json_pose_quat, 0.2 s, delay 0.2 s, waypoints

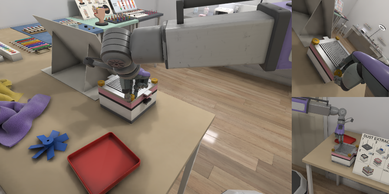R 668 125 877, -1 0 -100, 25 -97 0, 15, tips 17 32 122, 24 63 122, 5 61 123, -8 28 65, -17 31 57. Base. Camera 391 517 1216, 40 -71 -58, -85 -52 5
{"arm": {"position": [0.668, 0.125, 0.877], "rotation": [0.000, 0.992, 0.126, -0.003], "gripper": 0.015, "thumb": [0.017, 0.032, 0.122], "index": [0.024, 0.063, 0.122], "middle": [0.005, 0.061, 0.123], "ring": [-0.008, 0.028, 0.065], "little": [-0.017, 0.031, 0.057]}, "base": [0.000, 0.000, 0.000]}

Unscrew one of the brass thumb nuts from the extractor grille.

{"arm": {"position": [0.668, 0.124, 0.877], "rotation": [0.001, 0.974, 0.226, 0.000], "gripper": 0.001, "thumb": [0.018, 0.060, 0.109], "index": [0.022, 0.051, 0.119], "middle": [0.005, 0.049, 0.117], "ring": [-0.008, 0.028, 0.064], "little": [-0.016, 0.031, 0.058]}}
